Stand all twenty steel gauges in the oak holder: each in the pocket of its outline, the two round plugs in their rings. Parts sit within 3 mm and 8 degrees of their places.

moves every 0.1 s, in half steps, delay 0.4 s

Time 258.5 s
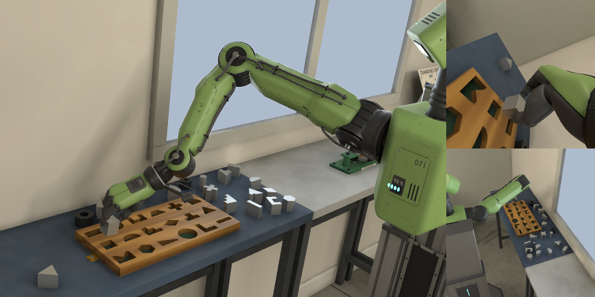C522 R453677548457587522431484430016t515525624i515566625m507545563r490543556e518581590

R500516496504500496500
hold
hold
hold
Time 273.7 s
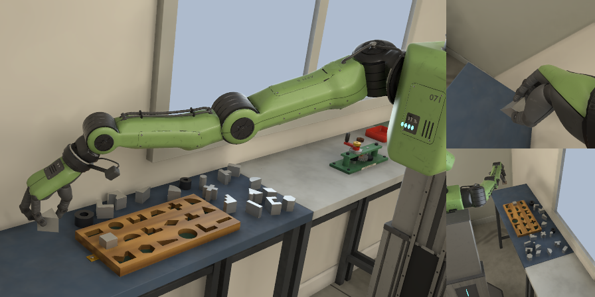C522 R427653510489595529415506447022t514525624i525558626m506566625r490543555e519594536

hold
R504500510500506500500
R509506520498510498500
R519516535498516496500
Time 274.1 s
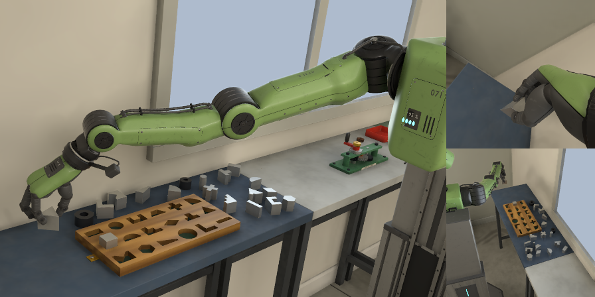C522 R426653510489595529415506447022t514525624i525558626m506566625r490543555e519595536

R529520547498522496500
R544524559498528496500
R552524567498532496500
R562524572498534496500
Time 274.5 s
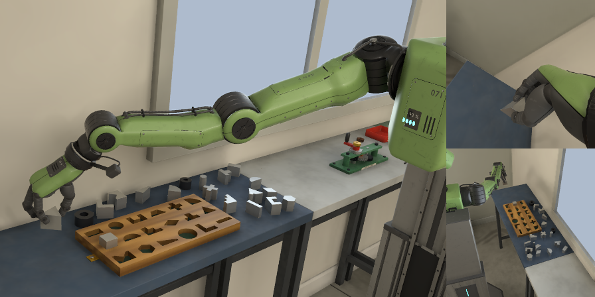C522 R428655514492595529412507453022t514525624i525558626m506566625r490543555e520601539

R566522572500534498500
R570520570500534500500
R572520570500534500500
R574518568500534500500
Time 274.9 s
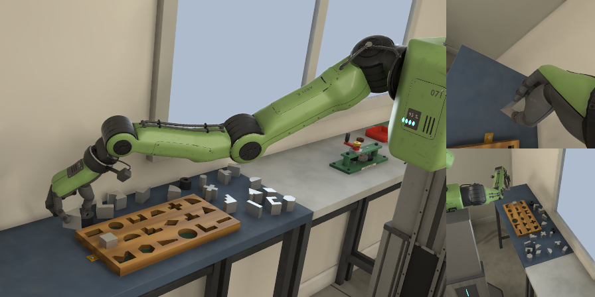C522 R437660525500596528405509471022t514525624i525558626m506566625r490543555e526613548

R576518566502534500500
R578516564502532500500
R578516562502532500500
R578516562504532502500
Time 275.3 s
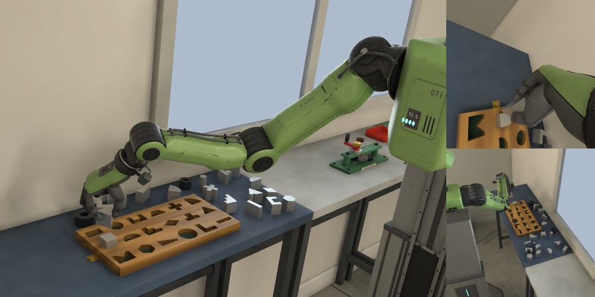C522 R455666542508596526400508499022t514525624i525558626m506566625r490543555e538627568

R580516562504534502500
R582514560504534502500
R582514556506532502500
R577514552506530502500
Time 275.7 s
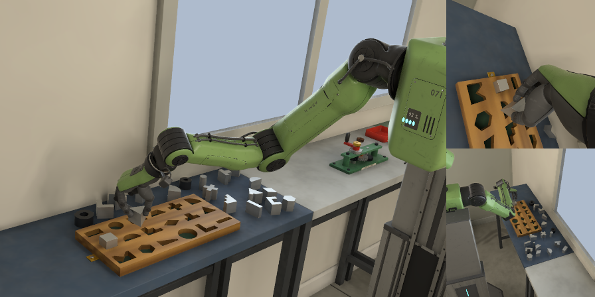C522 R469669554512596526402507519022t514525624i525558626m506566625r490543555e545631579

R569512546506528502500
R553508535504522502500
R537506523502514502500
R520502511502508500500
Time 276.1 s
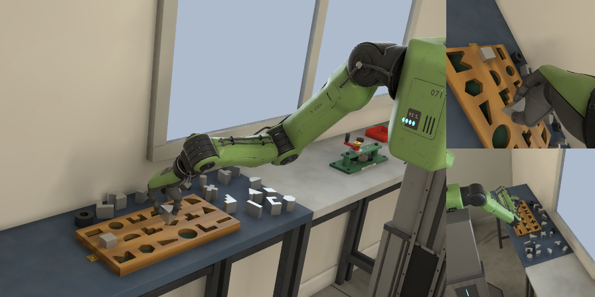C522 R489673568516595525411504545022t514525624i525558626m506566625r490543555e556631597

hold
hold
R500500498
Ri497488495
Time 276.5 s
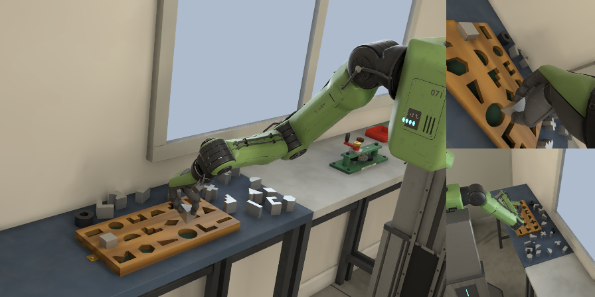C522 R498675573518595525416501555022t514525624i525558626m506566625r490543555e561630602

hold
B500500495
B500500482
B500500463
R502498502 B500500447
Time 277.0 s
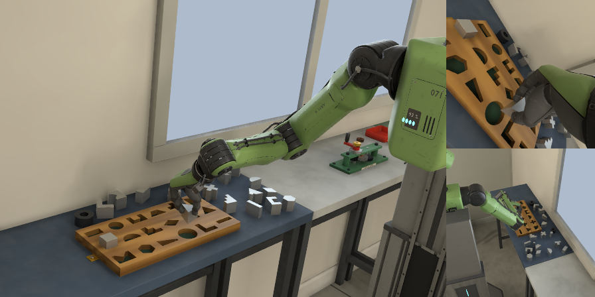C522 R498675573518595525417501555022t514525624i525558625m506566625r490543555e561630602

R502498504 B500500440
B500500442
B500500452
B500500468
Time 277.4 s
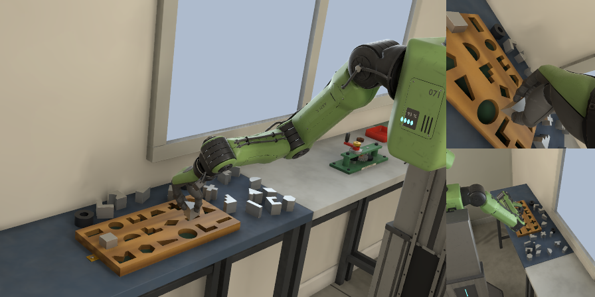C522 R500675583520595524421501561022t514525624i525558625m506566625r490543555e567630609

R499498496t504519495
R499498496
hold
hold
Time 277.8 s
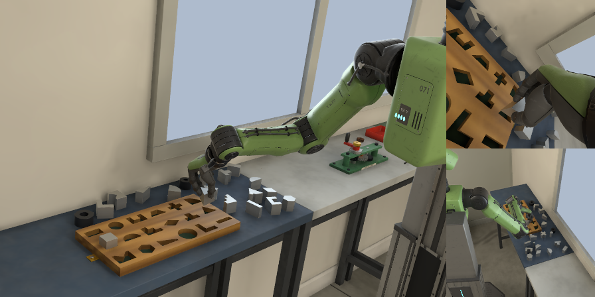C522 R509675604524595520431501573022t514525624i525558625m506566625r490543555e578630618

hold
hold
R502504501499500504500
R505512503496500509500
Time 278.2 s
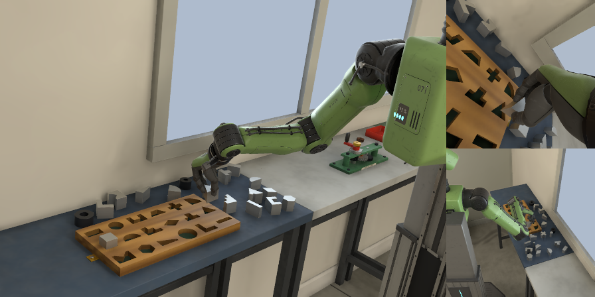C522 R510675605524595520432501573022t515525624i525558625m506566625r490543555e578631618

R504524505496500507500
R502532506497500503500
R501530502496500499500
R500524500
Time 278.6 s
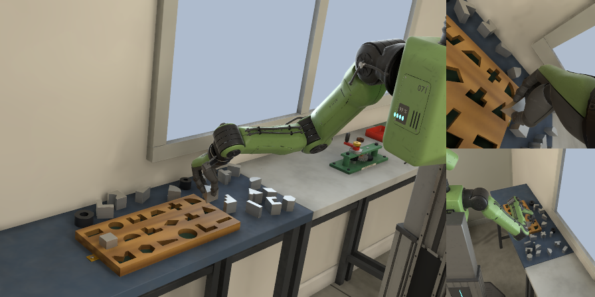C522 R510676605522596520432500573022t515525624i525558625m506566625r490543555e579630619

R499518498
R500516500498500501500
hold
hold
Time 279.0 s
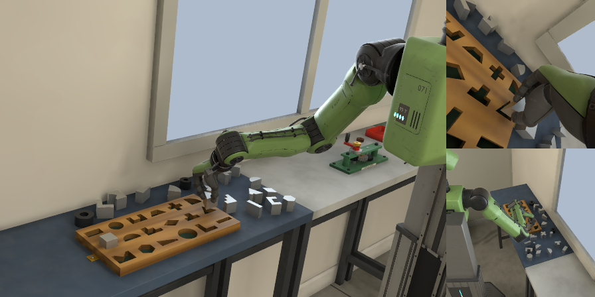C522 R510681606520596517432501573022t515525624i525558625m506566625r490543555e581631619

hold
hold
R500504500500500500500
R500510500
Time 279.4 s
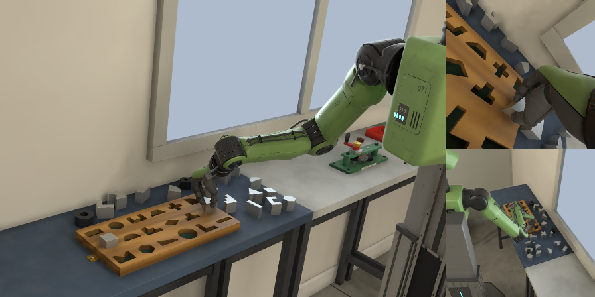C522 R510685606520597516432502573022t515525624i525558625m506566625r490543555e582631618

R502512499498500499500
R501508498
R499504498
hold
